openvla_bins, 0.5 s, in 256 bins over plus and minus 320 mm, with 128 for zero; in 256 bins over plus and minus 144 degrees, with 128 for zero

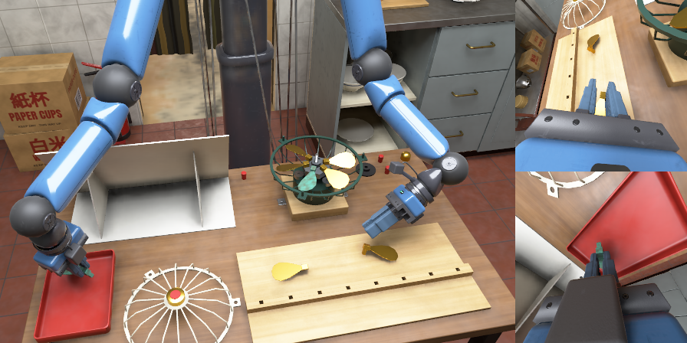R -391 211 1022, 6 58 81, -41 76 -51, 11. L 264 134 1086, -76 63 17, 3 -23 97, 20. Base. Camera 901, -1 -75 -67

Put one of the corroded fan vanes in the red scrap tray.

126 132 133 128 127 127 0 128 128 128 128 128 128 56 128 128 128
